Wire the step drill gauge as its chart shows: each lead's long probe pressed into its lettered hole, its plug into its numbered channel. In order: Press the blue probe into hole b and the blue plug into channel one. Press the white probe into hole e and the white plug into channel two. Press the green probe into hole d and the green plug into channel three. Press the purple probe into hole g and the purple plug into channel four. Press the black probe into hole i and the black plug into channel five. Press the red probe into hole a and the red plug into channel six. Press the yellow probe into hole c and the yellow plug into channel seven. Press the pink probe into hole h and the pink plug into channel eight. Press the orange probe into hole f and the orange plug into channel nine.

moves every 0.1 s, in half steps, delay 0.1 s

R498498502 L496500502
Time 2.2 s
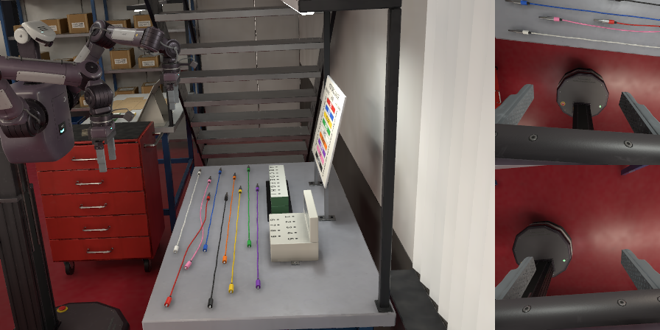C519 R384629647500600500501500400110e312545624 L423608757500600500501500400110e353540793

R498494502 L496496502
R496486502e506486501 L496486502e504490496
R496474502e506474501 L498474502e504478498
R496464502e506464501 L496464502e504468496
R496456502e504458504 L496456502e503462492
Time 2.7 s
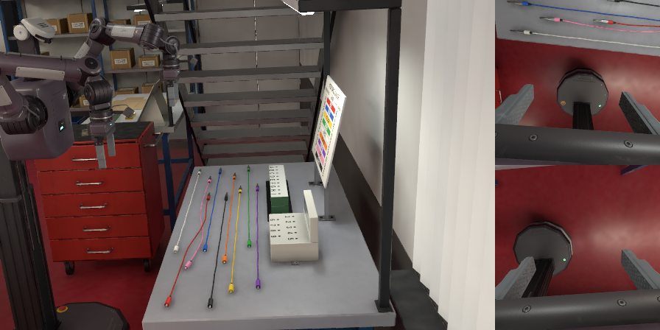C519 R384625647500600500501500400110e312542624 L423604757500600500501500400110e353537792

R498446502e505454506 L496446502e501458488
R498450502e506456503 L496452502e501460490
R498458502e506458501 L498460502e503462494
R496458502e506458503 L498458504e503462494
R496460502e506458501 L498460504e506464495
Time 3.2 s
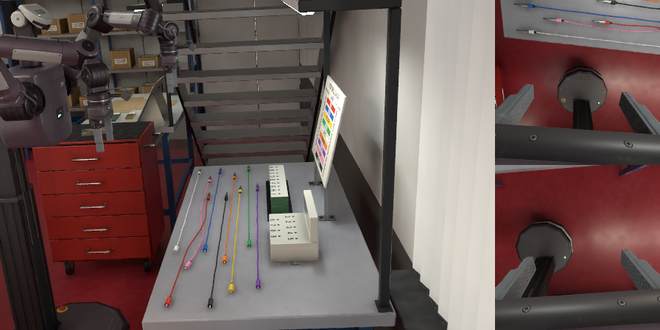C519 R384611647500600500501500400110e312528624 L423590757500600500501500400110e353523791

R496458502e506458501 L496460502e506464497
R496458502e506458501 L496460502e504462496
R498458502e506458501 L496458502e504462496
R498456502e506458503 L496456502e503462494
R498456502e506458503 L496458502e503462494
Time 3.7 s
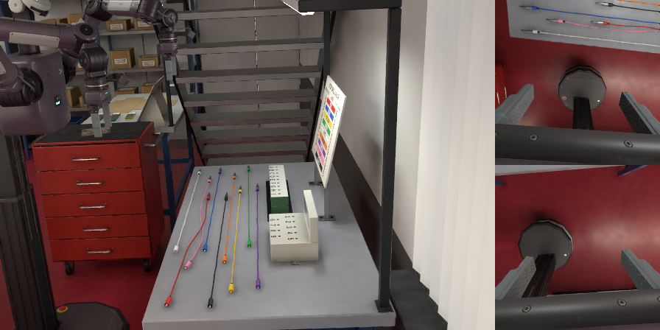C519 R384601647500600500501500400110e312519624 L423579757500600500501500400110e353514791

R496458502e506458501 L496460502e503462494
R496460502e506458501 L496462504e504462496
R496458502e506458501 L496460504e504462496
R496458502e506458501 L496458502e506464495
R498464502e508460499 L496464502e506464499
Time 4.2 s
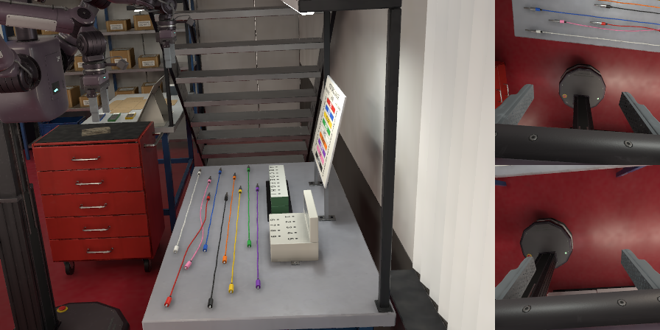C519 R384589647500600500501500400110e312507624 L423568757500600500501500400110e353502791

R498476502e510468497 L496476502e508470503
R496488502 Le506486499
L498498502
hold
R498496502
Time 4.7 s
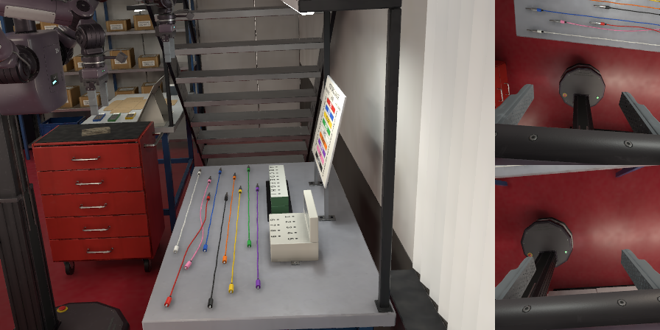C519 R384585647500600500501500400110e312501623 L423564757500600500501500400110e353496793

hold
hold
B502499500
B507495500
B514490500
B521486500
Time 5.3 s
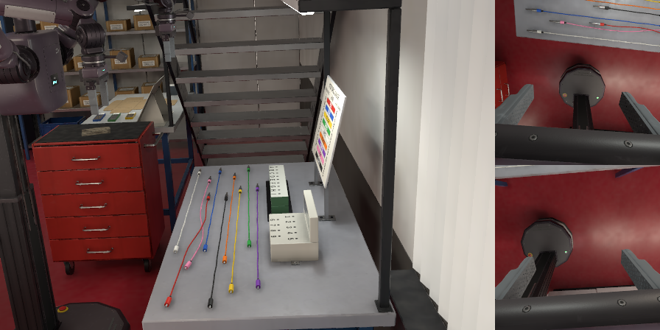C519 R384585647500600500501500400110e314501623 L423563757500600500501500400110e355496791

L506502495 B527482499
B532478499
B536475499
B540473500
B543471500
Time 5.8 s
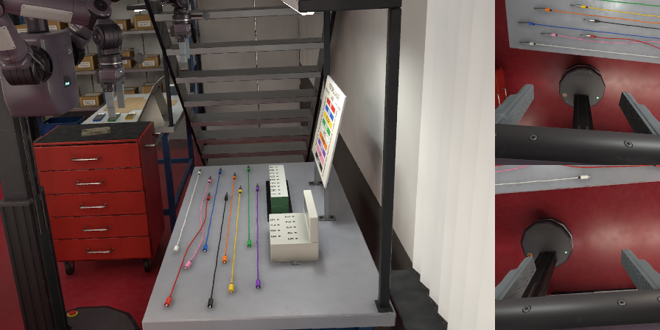C519 R401585636500600500501500400110e330501612 L441564746500600500501500400110e371496780

B545469499
B546468499
B547468499
B547468499
B545469499
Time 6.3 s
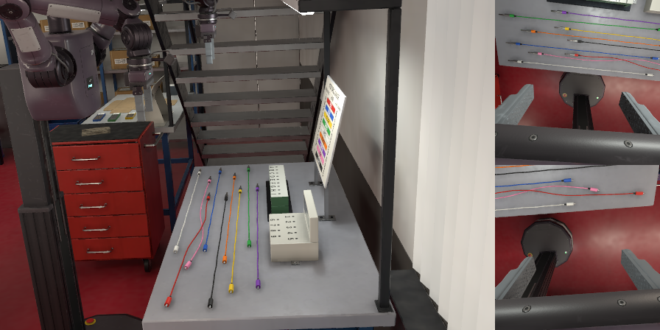C519 R426585618500600500501500400110e354501595 L466564728500600500501500400110e396496763

B542471500
B539474500
B535476499
B530479499
B525483500
